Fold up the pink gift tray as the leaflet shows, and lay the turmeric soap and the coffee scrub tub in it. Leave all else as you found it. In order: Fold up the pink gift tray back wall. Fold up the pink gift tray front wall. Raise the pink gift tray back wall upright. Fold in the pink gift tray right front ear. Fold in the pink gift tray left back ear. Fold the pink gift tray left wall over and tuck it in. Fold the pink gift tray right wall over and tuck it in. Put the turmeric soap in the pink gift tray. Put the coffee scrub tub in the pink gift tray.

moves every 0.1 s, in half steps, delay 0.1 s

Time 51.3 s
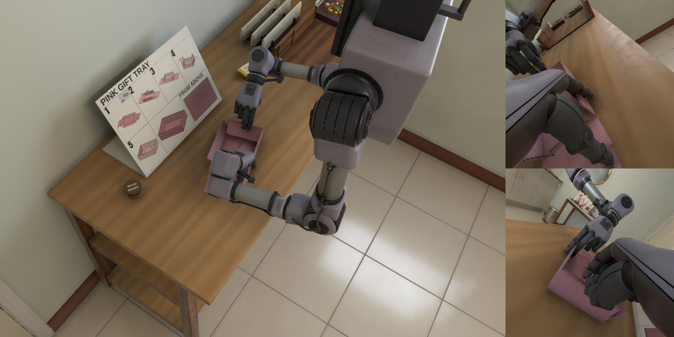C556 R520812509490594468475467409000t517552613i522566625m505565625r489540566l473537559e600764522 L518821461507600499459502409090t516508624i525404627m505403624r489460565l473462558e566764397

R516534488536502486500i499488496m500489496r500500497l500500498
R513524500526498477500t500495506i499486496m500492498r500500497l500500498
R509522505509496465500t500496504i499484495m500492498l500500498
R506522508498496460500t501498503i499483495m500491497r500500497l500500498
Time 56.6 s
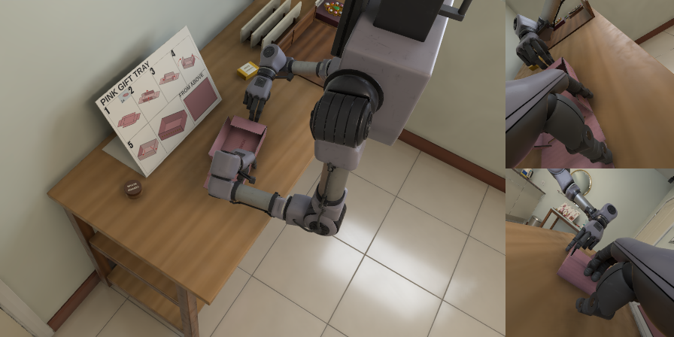C556 R527815519482584449471446421037t515520624i523573625m505572625r489540566l473538560e604761531 L518821461507600500459502409091t515507624i525404627m505398625r489460565l473462559e566765397

R491486474487500507500
R489490469496500501500t500502500i500501500m500499500
R487494467503500499500t501503500i500501501
R489496467508500496500t501511498i500499500m500497499r500500498l500500498
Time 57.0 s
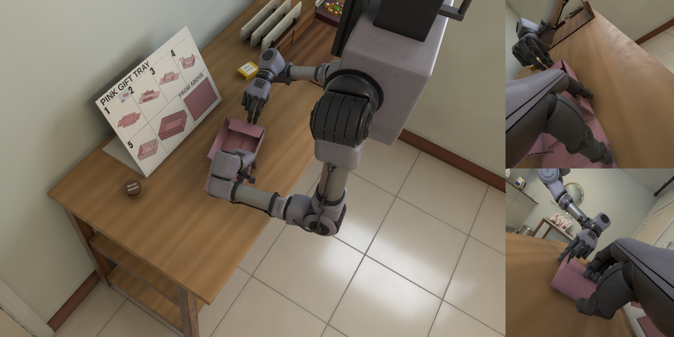C556 R525812514479579443473439426032t515521624i522567624m505570624r489540566l473538560e603762528 L518820461507600500459503409088t515507624i525405627m505403625r489460565l473462559e566765397

R493502470517500493500t502521495i500495499m500492498r500500497l500500497
R497510476526500489500t502521494i499491498m500490497r500500497
R500516485533500487500t501508498i500496499m500495499r500500497l500500498
R504520493536500486500t499497502i500499501m500499501r500500497l500500498
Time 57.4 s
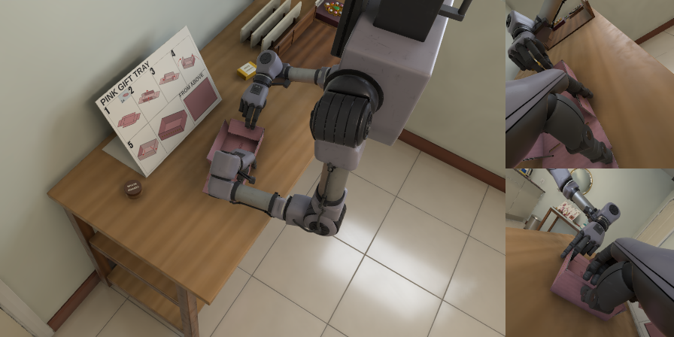C556 R523813508484588455470452418008t516540620i522562623m505563623r489540563l473538557e604763524 L518820461507600500459503409089t515507624i525404627m505402625r489460565l473462559e566765397

R507522498536500486500t499493503r500501498l500501498
R508518502538500487500t499497501i500497500m500498500
R508510502538500487500t500503499i500495499m500495499
R506506502536500486500t500506499i499494499
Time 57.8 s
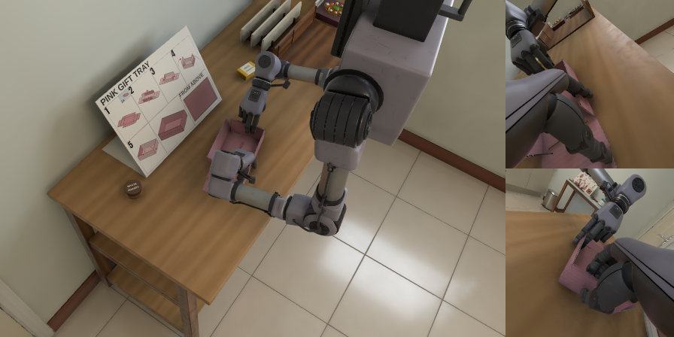C556 R524817509492598480466479408014t516535622i522564625m505565624r489541561l473538555e606764520 L518821461507600500459502409091t515506624i525404627m505398625r489460565l473462559e566765397

R506504502522500490500t501506499i499494499m500494499
Rt501505499i499494499m500495499
Rt501507498i499493498m500494499
Rt501508498i499492498m500493498r500500499 Lt500499501r500500499l500500499
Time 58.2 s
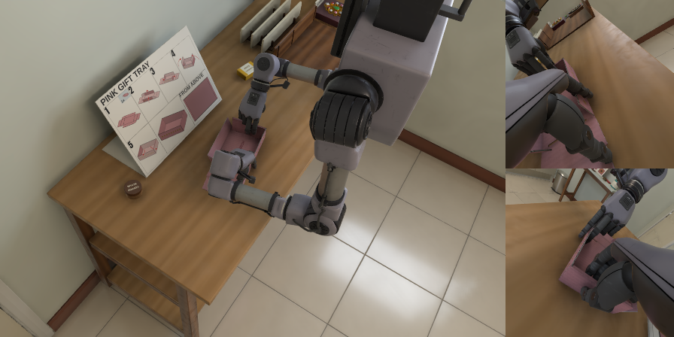C556 R525817509497600492465492407009t516538622i522562625m505562624r489541561l473538555e607764517 L518821461507600499459502409091t515506624i525404627m505397625r489460565l473462559e566765397

R503504503501500496500t501510497i499491498m500493498 Lm500503501
R498504499499498485500t501511496i499491497m500492497l500500499 Lt500498501i500497499m500504501
R495504496495498471500t501512495i499490497 Lt500494501i500499499m500506500r500500498l500500499
R494504498491498463500t502513495m500492497r500501499 Lt500488502i500502500m500509501r500500497l500500498
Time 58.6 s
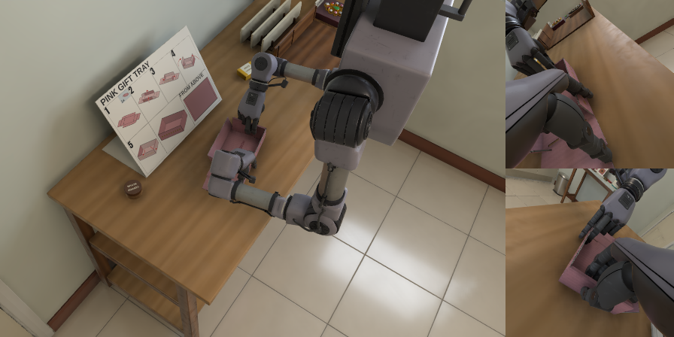C556 R525817509504600491465493406008t516538622i522561625m505561624r488541560l473538554e604764517 L518821461507600499459502409090t515506625i525404627m505397625r489460564l473462558e566765397

R496506501491498463500t502517494i499490497m500492498 Lt500481502i500505500m500512500
R496512499496498472500t502519493l500501499 Lt500484502i500502500m500509501r500500497l500500498
R499518497505500483500t502520492i499490497m500492498r500500499 Lt500492501i500497499m500504500r500500497l500500498
R501522498512500489500t502521491m500491497 Lt500498500i501493498m500498500l500500498
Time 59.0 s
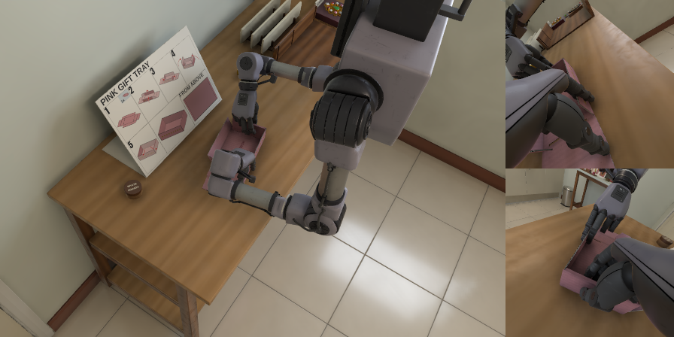C556 R524817508526596488466497406008t516537623i522559625m505560624r488542559l473539553e593764519 L518820461506600499459501409072t515497627i524412629m505407626r489460560l473462555e566765397

R503526497515500492500i499489496m500489496 Lt500502500i501491498m500496500r500499497l500499498
R503530499514500494500 Lt500504499i501491498m500495500r500499499l500499498
R504532499512502495500t502523490i499488495m500488495r500500499l500500499 Lt500506499i501491498m500495500r500498500l500499499
R506530500t502525489i499488495m500488495 Lt500507499r500499502l500500501
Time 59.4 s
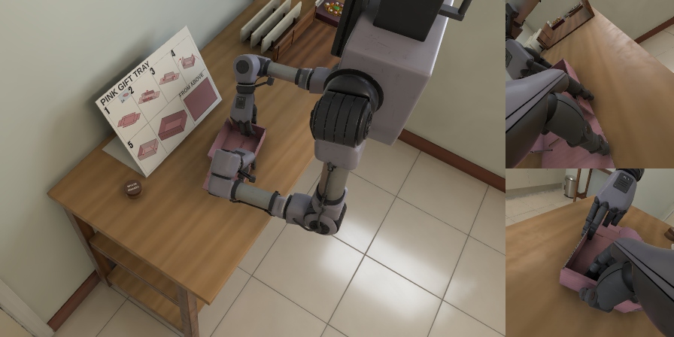C556 R524819508529595496466506406008t517536623i521558624m505560624r488542557l472539553e590764516 L518820461506600499459501409077t515497626i525408628m505405626r488459558l473461553e566764398

R506530500508500496500 Li501494498m500496500r500500503l500501502
R506530500t502528487i499489496m500488495r500501500 Lt500505499r500501503l500501503
Lr500501503
R508526502501502498500t502527488m500489496l500501499 Lt500502499m500498500
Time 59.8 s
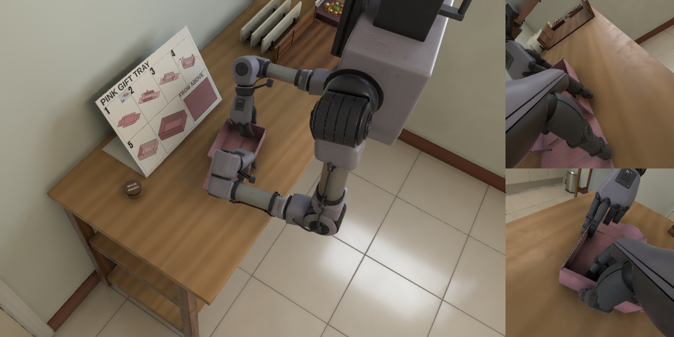C556 R523819508530595499466510407007t517535623i521556623m505558623r488543556l472539552e590764514 L518820461507600499459502409084t515503626i525404627m505403625r488459561l473462555e566765397

R508520502496502499500t501520493i499493498m500493498r500500501 Lm500497500l500500501
R508516502496500501500t500507498i500498499m500498499 Lt500502499
R510510503494500505500t500501500i500501500m500501500l500499501 Lr500500501l500500501
R510496503495502515500t500499500r500499500 Lt500503500i501495498
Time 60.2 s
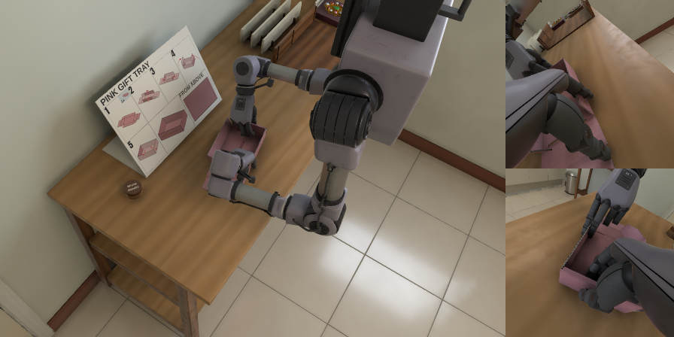C556 R524819508528596497466507406008t516534623i521556623m505557622r488544555l472540551e591764515 L518820461507600499459502409085t515503625i525405627m505402625r489459562l473462556e566765397

R511478504497500522500t500501500 Ll500500501
R510452501502500528500t500501500 Lm500498500r500500501
R506438500504500527500t500499500i500501500m500502500
R504458499501500515500t500494499i501506500m500507500r500500501 Lt501498501i500497499m500499501
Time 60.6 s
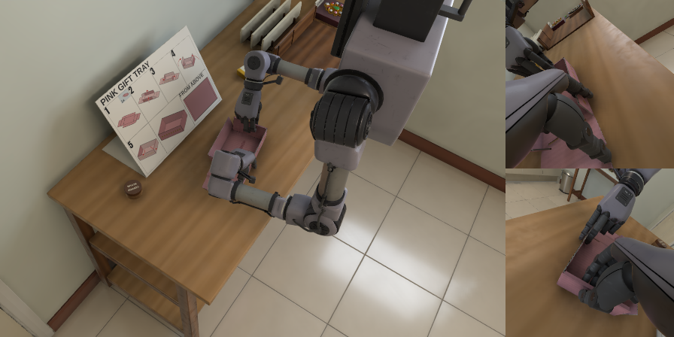C556 R525813508511599497465502406010t516533624i521557623m505559623r488543555l472539552e599765515 L518821461507600499459502409088t514505625i525404627m505401625r489459563l473462557e566765397

R501484498500500506500t500491500i501509502m500510502r500499505l500499504 Lt501496501i500498499m500500501r500500499l500500499
Rt499491500i501509502l500499505 Lm500501500r500500497l500500498
Rt499496501i501506501m500506502r500499505l500499505 Lt501494501i500499499m500502500
Rm500503501r500499505l500499504 Lt501492501i500499499m500503500r500500497l500500498
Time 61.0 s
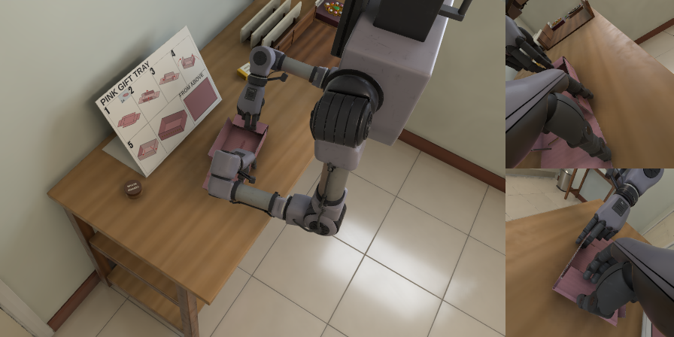C556 R525809508506600498465500406028t516524624i522566625m505568624r488542560l473538556e603765515 L518820461507600499459502409085t515504625i525406628m505401625r489459562l473462556e566765397

Ri500502501r500499505 Lr500500497l500500498
R504500508494500506500t500498501i500504501m500503501r500499504 Lt500497501i501496499m500502501l500499498
R512500521484504518500t500497500 Lt500499500i501494498m500500501r500499498l500499498
R516504528476504522500t500497500i500504500m500503500 Lt500502499m500499500
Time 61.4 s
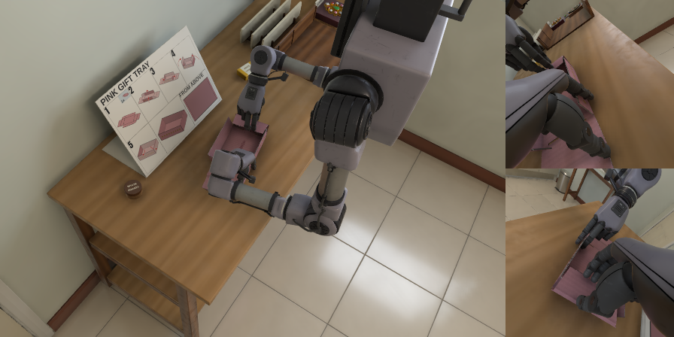C556 R525809509503600495465496406032t515523625i523570626m505571625r489540565l473537559e604765516 L518820461507600499459502409081t515500626i525407628m505402625r488459559l473461554e566765397

R511508526469502518500t500498500m500503500 Lr500500501l500500501
R500512519465500516500
R498512512465500516500m500501500 Lt500502500i501494498m500498500r500500502
R498512506466502514500 Lt500503500r500500502l500501502
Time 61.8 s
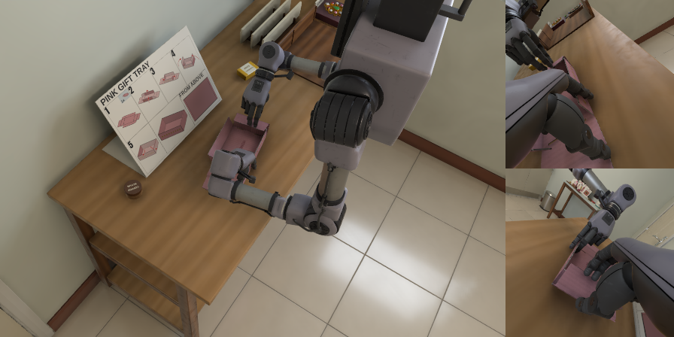C556 R526810513490595472466470411038t515521625i523573626m505574625r489540566l473537559e609763524 L518820461507600499459502409083t515502625i525406628m505402625r488459559l473461554e566765397

R495512503469502513500m500499500 Lt500503500r500500503
R493508496476500509500t500502500i500497500m500497500 Lm500498500r500501503l500501502
R492504485486500506500t500509498i500495499m500496499r500500499 Lt500502499l500500502
R494506479496500501500t500511498i500494499m500496499r500500498l500501498 Lr500501502
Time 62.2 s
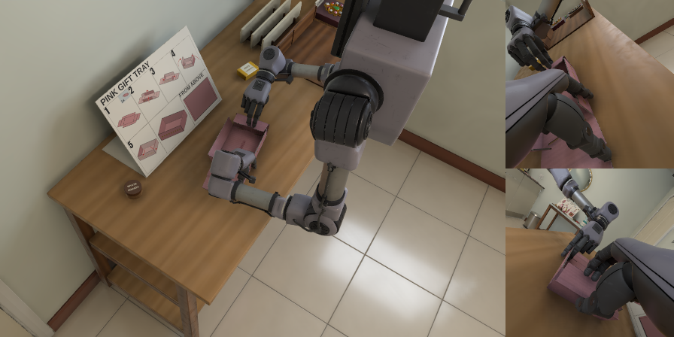C556 R525811512482587453468450419036t515521625i523572626m505572625r489540566l473537559e607763526 L518820461507600499459502409085t515504625i525405627m505402625r489459562l473462556e566765397

R497512478505500497500t501512498i500495499m500496499r500500497l500500498 Lt500501499r500500501
R498516480514500494500t501509498i500496499m500496499r500500497l500500498 Lt500501500
R500520487526500491500t501504500m500498500l500500498 Lt500501500
R504520495533500487500t500501500i500498500
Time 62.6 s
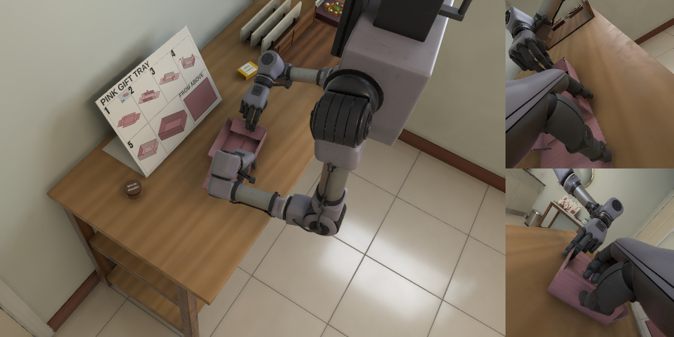C556 R524814508484590459467456417020t515532623i522567624m505568624r489540563l473538557e606763523 L518821461507600499459502409086t515505625i525405627m505402625r489460564l473462557e566765397

R506518495536500484500 Lt500501500m500497500
R505512497536500484500t500501500i500498500m500499500 Li501495498
R504506499536500486500t500503500i500497500m500498500 Lr500500501
R504502501525498481500t500505499m500497499 Ll500501501
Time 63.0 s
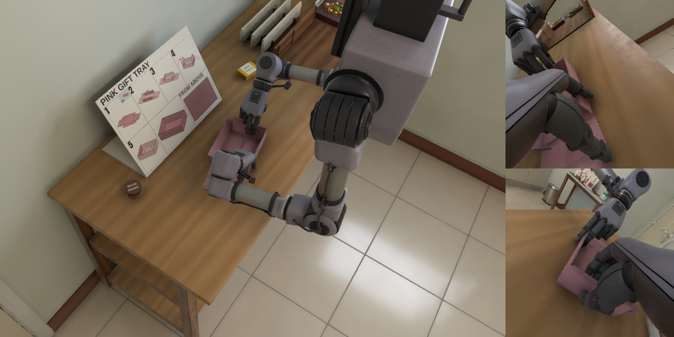C556 R525817508494598484464483408019t515532623i522566625m505567624r489540562l473538556e608764519 L518821461507600499459502409087t515505625i525405627m505401625r489460564l473462557e566765397

R500498500509498471500t500506499i500496500m500497500
R495498503496498465500t501506498i500495499m500496499r500501499
R494500505489498463500t501506498m500496499
R495504503491498470500t501507498i500494499m500495499l500501499
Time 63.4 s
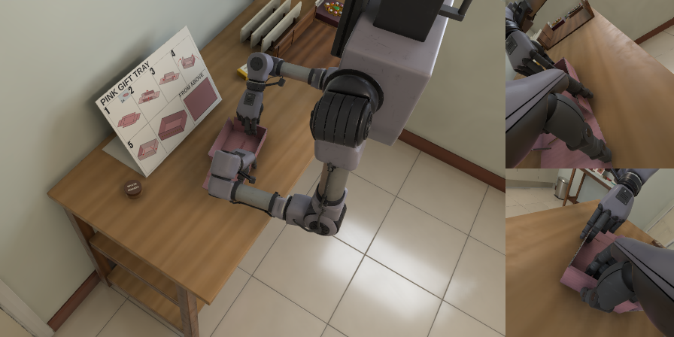C556 R526818509515598489463495407011t516537622i522563625m505563624r489541562l473538556e601764518 L518821461507600499459502409088t515505625i525404627m505401625r489460565l473463558e566765397

R496510501502498482500t500507498i500495499
R499516497510500488500t501508498i500494499m500496499r500500499
R501520498513500492500t501510497i500494498m500495499
R501524498513500493500t501512496i499493498m500494498l500500499
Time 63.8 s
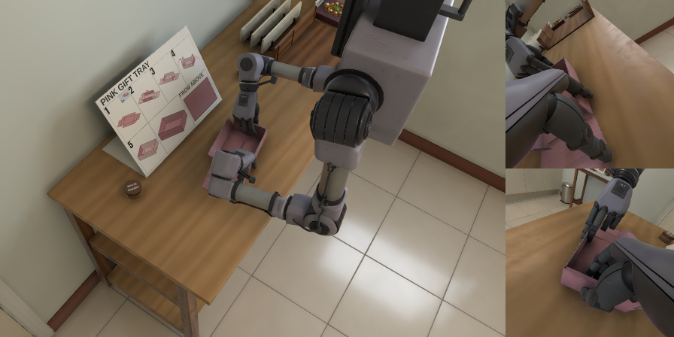C556 R525818509527596490464501407009t516537622i522561625m505562623r488541559l473539555e593764518 L518821461507600499459502409088t515505625i525404627m505401625r489460565l473463558e566764397

R502526501513500493500t501513495m500494498r500500501
R504528501510500495500t501515495i499493498m500493498
R504530501508500494500t501516494i499492497 Lr500500499
R506530502t501518493m500492497l500500499 Lm500499501l500499499
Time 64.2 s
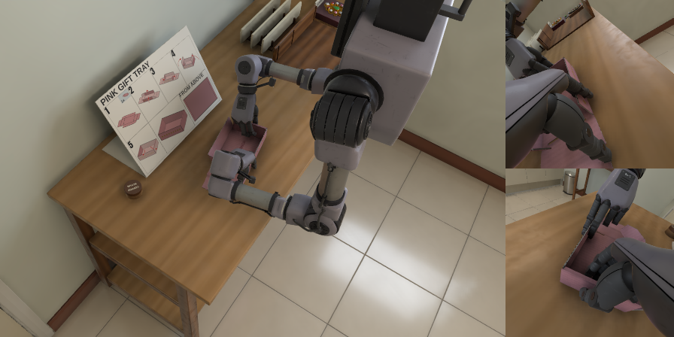C556 R525819508529596497464508407009t517536623i522560624m505562623r488542556l473539554e592764516 L518821461507600499459502409088t515505625i525404627m505401625r489460565l473463558e566764397

R508528502504502495500
R507528504t501521492i499491497m500491497r500500503
Lt500499500i500496499m500499500
Rt501523491m500490497r500500503l500501499 Lt500498500i500497499m500501500r500500499l500500499
Rt501524490i499490497r500500502 Lr500500498
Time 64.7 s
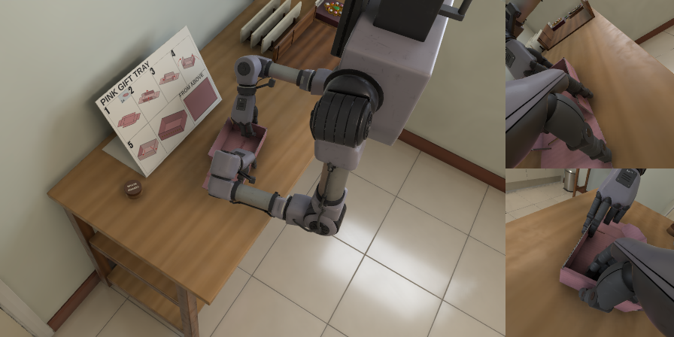C556 R524819508529596499464510407009t517536623i522559624m505561623r488542555l473539553e592764515 L518820461507600500459502409088t515505625i525404627m505401625r489460564l473462557e566765397

Lm500500501l500500498
R507524504504502495500t502526489i499489497m500489496 Lt500500501l500500499
R507518504506502494500t502527488i499489496 Li501495498m500499500
R507516504511502493500 Lt500501500r500500501l500500501
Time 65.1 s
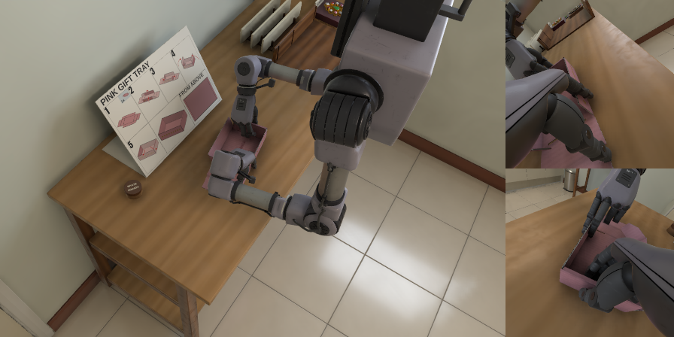C556 R524819508530596499464510407009t517536623i522559624m505561623r488543555l472540552e592764515 L518820461507600500459502409087t515505625i525405627m505401625r489460562l473462556e566765397

R507514504513502492500t502528487i499488496m500488495r500500501l500500499 Li501495498
R507514504513500492500t503529486i499488495 Lt500498501i500497499m500501501
R507516504513500492500t503530485i499486495m500486494 Lr500500499l500500499
R507518504 Lm500501500
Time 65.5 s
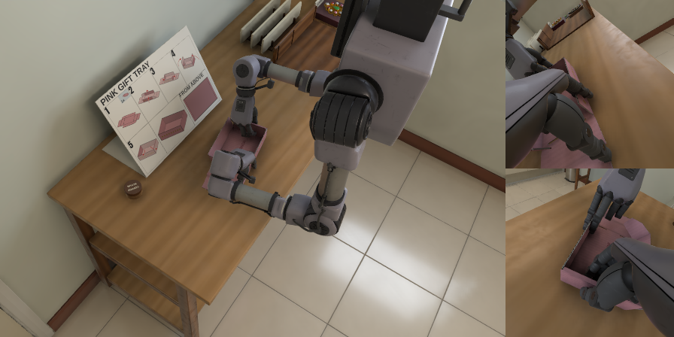C556 R525819509533594507465519408004t516538623i521557623m505559623r488543555l472540552e591764512 L518821461507600499459502409088t515505625i525404627m505400625r489460563l473462557e566765397

R507520504504502495500 Lt500495501i500498499m500502500r500499498
R507522504501502496500 Lt500491501i500500499m500505500r500499498l500499498
R507524504 Lt500492501r500500497
R507524504 Lt501494501i500498499m500503501r500499497l500499498
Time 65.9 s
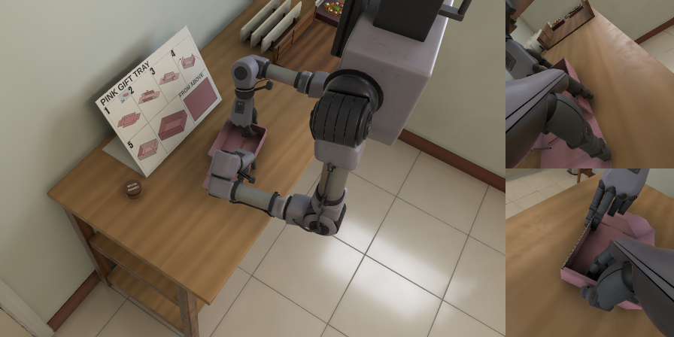C556 R525820509535593511465524409001t516539622i521555623m505556622r488543554l472540551e590764511 L518820461507600499459502409084t515502626i525407628m505401625r488459561l473462555e566765397

Lt501498500i501495498m500501500l500499498
Lt501500500i501493498m500499500
Lt500502500
Rt503528487i499490496m500491496r500500502l500501499 Lt500503500i501493498m500498500r500501502l500501502
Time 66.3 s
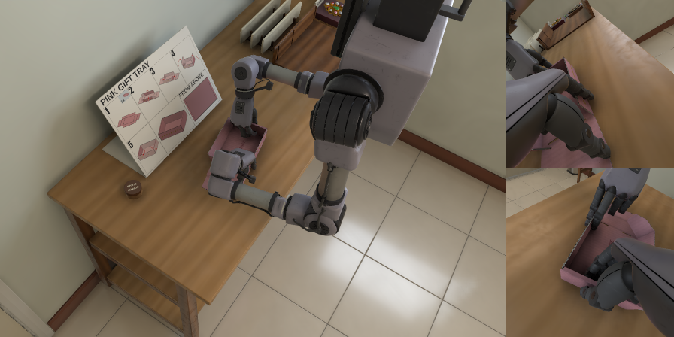C556 R525820509534593511465524409001t516539622i521554623m505556622r488543554l472540551e590764511 L518820461507600499459502409081t515501626i525407628m505403625r488458558l472460552e566765397

R507522504t501515494i500495498m500495498r500500501 Lt500504499r500501503
R507518504t500500499i500499500m500499500l500499500 Li501494498m500497500r500501504l500501503
R507514504499502497500t500499500i500501500m500501500l500499501 Lt500502499m500498500l500501502
R507506504494502498500r500500501 Lt500503499m500498500l500501502
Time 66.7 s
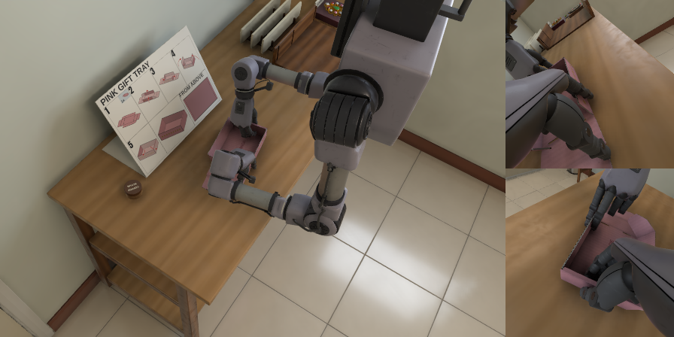C556 R525820508534593511465524409003t516537623i521555623m505556622r488543553l472540551e590764511 L518820461507600499459502409084t515503625i525405627m505402625r489459561l473461555e566765397

R508494502490502505500 Lr500500501
R506482500484500518500i500501500m500501500 Ll500500501
R505468497483498526500t500498499i500504500m500504500 Lt501502500m500498500r500501502l500500501
R503462499487498527500t500491500i501509501m500509501r500498504l500499503 Li501495498
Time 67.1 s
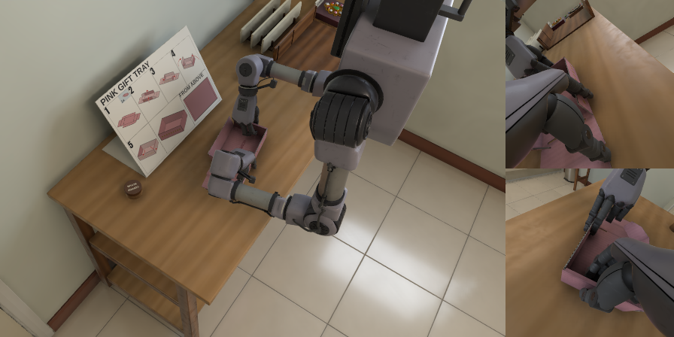C556 R525818508526596504464514408006t516535623i521556623m505557622r488543554l472539551e593765513 L518821461507600499459502409087t514505625i525405627m505402625r489459562l473462557e566765397

R504462499492500525500t500494500i501506501m500506501 Ll500500501
R506466500493500523500t500491501i501508501m500508502r500499505l500499504 Lt500501500
R504474501495500517500t499495501i500505501m500505502r500499506l500499504 Ll500500501
R502488501497500510500i500505501r500499506l500499504 Lr500500501
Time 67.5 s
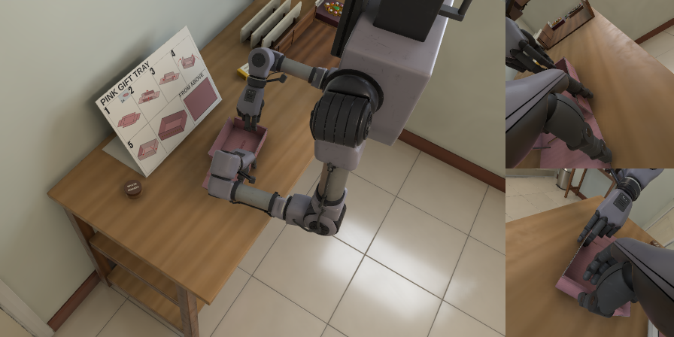C556 R526810508509600498463502407024t516527623i522565624m505566624r488541559l473538555e602765515 L518821461507600499459502409088t515506625i525404627m505401625r489460564l473462558e566765397

Ri500503501m500502501r500499505 Lt500498501i500497499m500500501
Rr500500503l500500502 Lt500496501i500498499m500501501r500499498l500500498
Rr500500502 Lt500495501m500502501r500500497
Lt500493501i500499499m500503500r500500497
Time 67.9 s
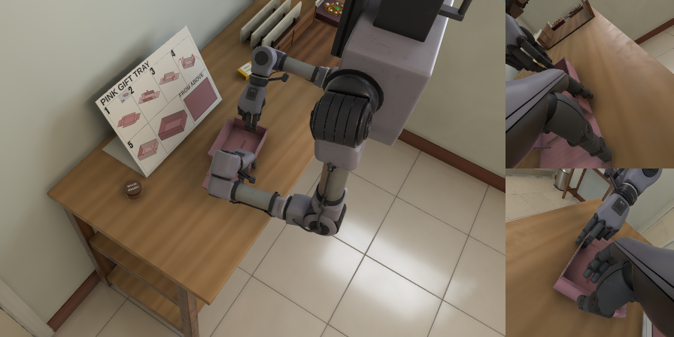C556 R525809508506600498463500407030t515524624i522569625m505569625r489540565l473538559e604765515 L518820461507600499459502409086t515504625i525406628m505401625r489459563l473462557e566765397

Lt500493501r500500497l500500498
Lt500494501l500500498
R502502501 Lt500496501r500500497l500500498
Lt500499500i501494498m500500501r500499497l500499498
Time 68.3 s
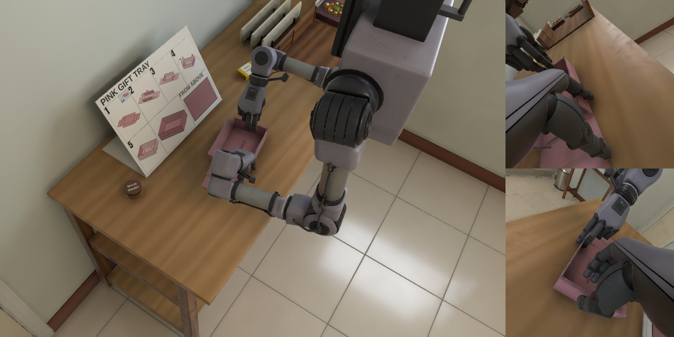C556 R525809508506600498463500407030t515524624i522569625m505569625r489540566l473538559e604765515 L518820461507600499459502409082t515502626i525408628m505402625r489459560l473462555e566765397

Lt500501500r500499499
Lt500502499i501493498m500499500l500499500
R497496503t500498500i500503500m500503500 Lt500503499m500498500r500500502l500500501
R487474515503500505500t500497500 Lt500501499m500499500r500500503l500500502
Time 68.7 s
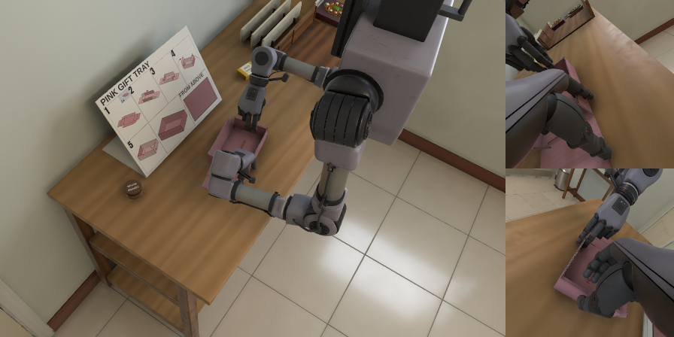C556 R526809508506600498463500407030t515524624i522569625m505569625r489540566l473538559e604765515 L518820461507600499459502409083t515502626i525406628m505402625r488459558l473461553e566765397

R473452527503502509500 Lt500501500m500498500l500501502
R448460532506506508500t500495500i500504500m500504500 Lt500502500i501495498r500501502
R428484528505510504500t500498500i500502500m500502500 Lr500501502l500501502
R418506514504514501500t500495500i500505500m500505500 Li501494498
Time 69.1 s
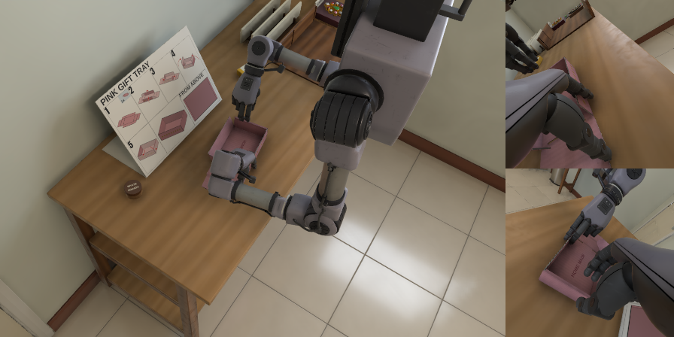C556 R517802514502600500460501408038t515520624i523573625m505573625r489540566l473538559e600764519 L518820461507600499459502409085t515504625i525405628m505402625r489459561l473462556e566765397

R422520502504518499500 Lt500502499m500498500r500500502
R444536497504516499500 Lt499500500i501496499
R470544497504510501500
R490544497502504501500 Lt499501500
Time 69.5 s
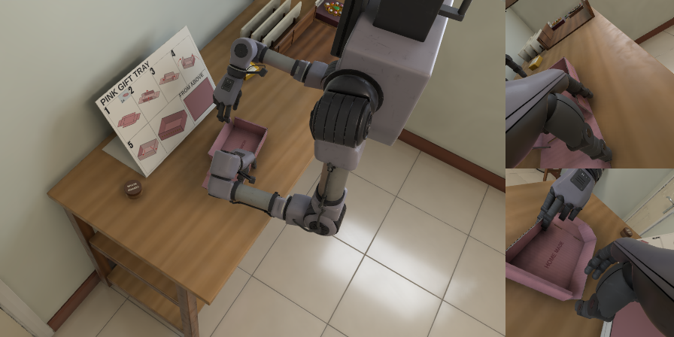C556 R503807514502600503451504413045t515517624i523577625m505577625r489540566l473538559e588763518 L518821461507600499459502409087t515504625i525404627m505401625r489459564l473462557e566765397

R501536496 Li500497499r500500499
R514522494501500503500 Lt500498500i500498499m500500501
R523514493503500505500 Lt500496500i500499499r500500498l500499498
R526510489505500506500 Lm500501500r500500497
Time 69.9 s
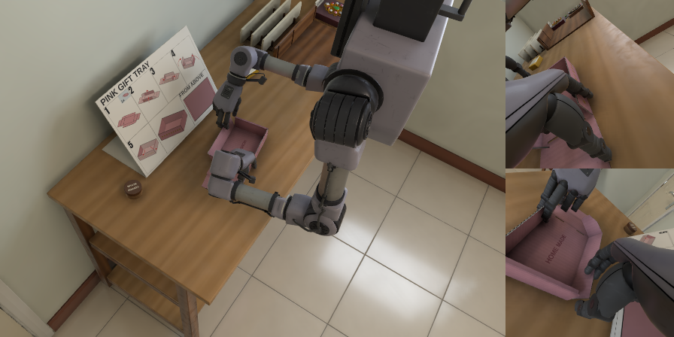C556 R504813514501600504450504414046t515516624i523577625m505577625r489540566l473538559e588763517 L518821461507600499459502409086t515504625i525404627m505401625r489459563l473462557e566765397

R526516489504500508500 Lt500498500
R519526493504498508500 Lt500500501i501495498m500499500r500499498l500500499
R511534497504498508500m500500501 Lt500501500r500499500
R503534499505500506500 Lt500501500r500500501l500500501
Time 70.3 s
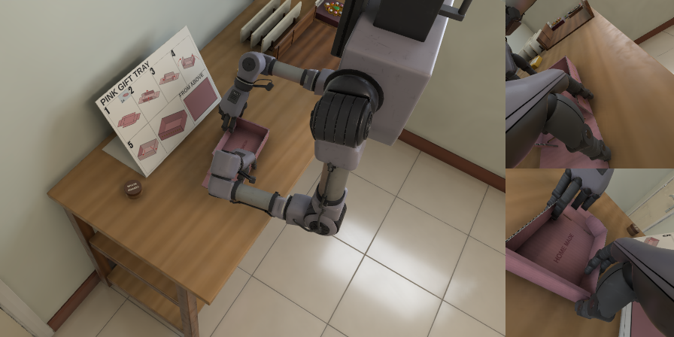C556 R508817512496600506450503414046t515516624i523577625m505578625r489540566l473538559e595765514 L518821461507600499459502409085t515503625i525406628m505402625r488459560l473461555e566765397

R503532499505500506500t500502500i500498500m500499500 L497502501500502500500t500502500i501492498r500501502
R501526496t500501501i500499500 L492492504498510499500t500503500m500498501r500501502l500501502
R501524498t501511499i500496500m500495498r500500499l500500499 L488480505498520499500t500504499i501494498m500497500r500501504l500501503
R501524498t502524495i499491499m500490497r500500497l500500497 L489458503502516501500t500506499i500495499m500495500r500500504l500501504
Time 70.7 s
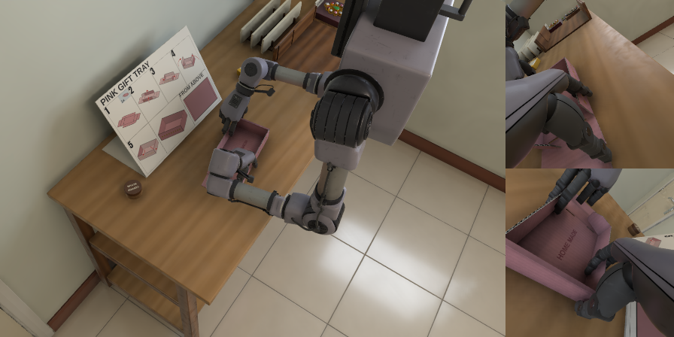C556 R508820511492599507450502414045t515516624i523574624m505577625r489540566l473538559e597765513 L518819461507600498454502411092t515506625i525399626m505400626r489460562l473462556e565765398

R502524501t503535490i499486498m500485496 L495442496503506503500t500504499
R502524501506500500500t503532491i499487498m500489497r500500497 L498434493t500505499i500495499m500495500r500500502
Rt503529493m500494499r500500497l500500498 L494434492501498503500t500501500i500501500m500501500
Rt502522495i499490499m500502501l500500498 L475438486509494499500t500499500m500501500
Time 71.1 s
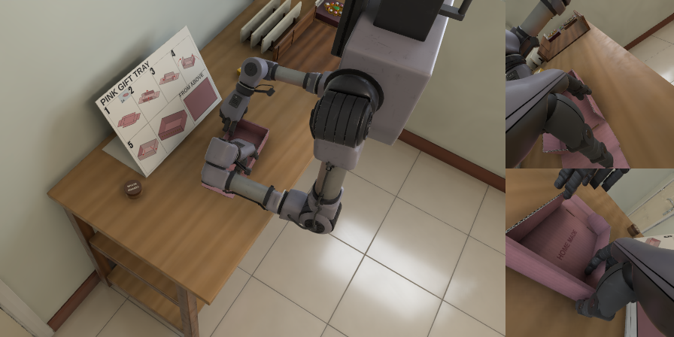C556 R508821512491599506450501413036t514518624i523575624m505564621r489540562l473538556e597765513 L517808461505600500450502414096t515511623i526395625m505395625r489460566l473463560e563765398

Rt502516497i499492500m500505502r500500497l500500498 L455446475518490495500t500495501i500503501m500501500
Rt501512498i500494500m500506502r500501497l500501498 L438470465523488493500t500496501i500503501m500503500
Rt501509499i500496501m500506502l500501498 L429492461528486492500t500493502i500504501r500500499l500500499
Rt501507500i500497501m500505502r500501498l500501498 L427508460528486490500t500482503i499510502m500509501r500500498l500500498
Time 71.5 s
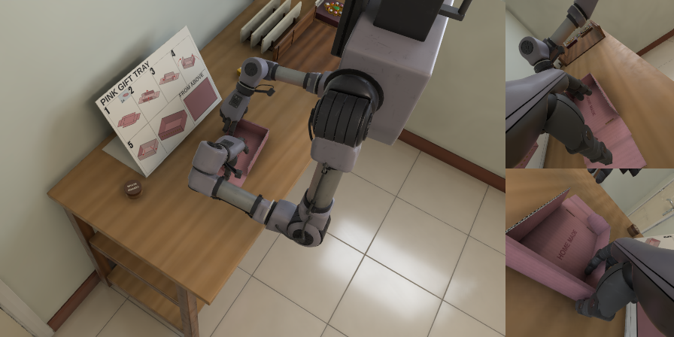C556 R508821512491599506450500413039t514518624i523575624m505569624r488541559l473538554e597765513 L507799457508599514456516411094t515507624i525399626m505397625r489460566l473462560e555764389

Rt501506500i500498501m500504501r500501499l500501499 L427518464528488490500t500497500i500502500m500501500r500499500l500500499
Rt501506499i500499501m500503500r500501501l500500501 L431534474530492491500t500501499i500502499m500503500r500500501l500500501
Rt501506499r500500502 L439550481528496490500t500504498i500501499m500504499l500500501
Rt501509499i500499501m500501500 L461556490519498493500t500497499i499506499m500509499
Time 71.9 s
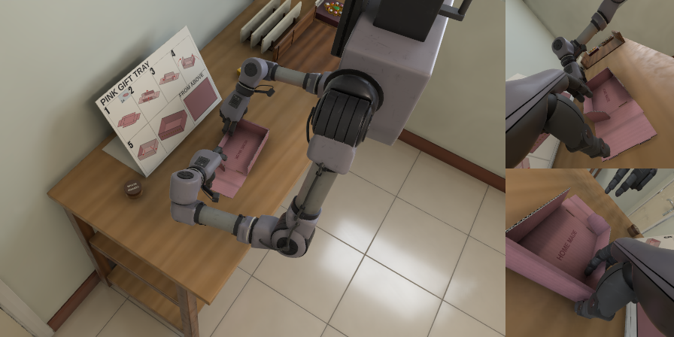C556 R507821511491599506450501413043t514515624i523573624m505573625r488542558l473539553e597765513 L492803451514593535465538414083t515501625i525404626m505402626r489460566l473463559e544761380

Rt501513499i500497501m500498500 L480554496509500497500t500492500i499508500m500511500
Rt502520497i500494500m500495499r500500499l500501499 L494536498t500490500i499510500m500511500
Rt502522496i499492500m500494498r500501498 Lt500489500i499510500m500511500
Rt502520496i499493500m500496499l500501498 Lt500490500i499511500m500511500
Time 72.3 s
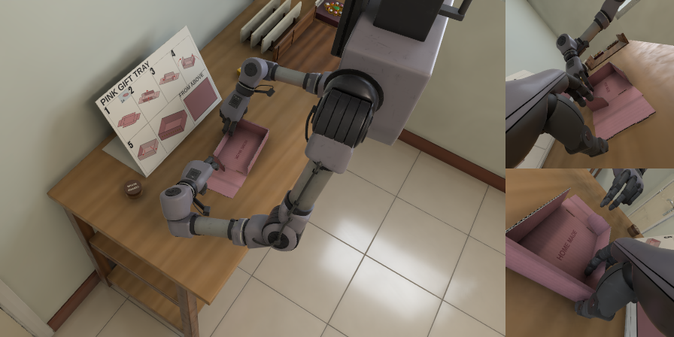C556 R508821511491599506450501413041t514516624i523574624m505571624r488542559l472539553e597765512 L489812451516589542466545417064t515493625i524414626m505415625r489460566l473463559e539761384

Rt502518497i500494500m500499500r500501498 L501500498t500491500i499511500m500511500
Rt501515497i500495500m500501500 Lt500491500i499511500m500511500
Rt501513498i500496500m500502500 Lt500491500m500505500
Rt501512499i500497501m500502501r500500499l500500499 Lt500491500i499506500m500505500
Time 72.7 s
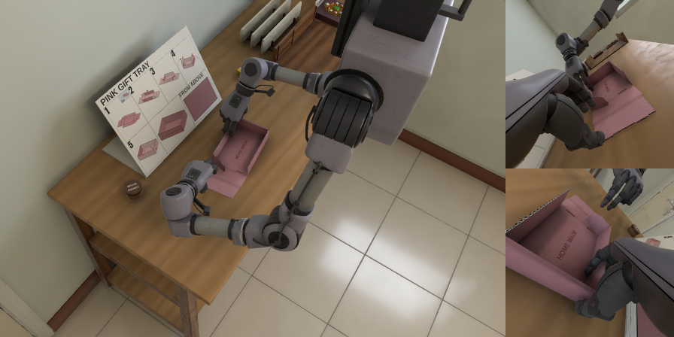C556 R508821511491599506450501413040t514517624i523574624m505570624r488543557l472540552e597765513 L489812451516590541466544417039t515481625i523427626m505428625r489460566l473463559e539761384

Lt500496500i500504500m500504500
Ri500496501 Li500502500m500501500
Lt501491498i500506499m500505499r500500498l500500499
Rt501510499i500497501 L499508502500502500500t500498500i500501500m500501500r500500499l500500501
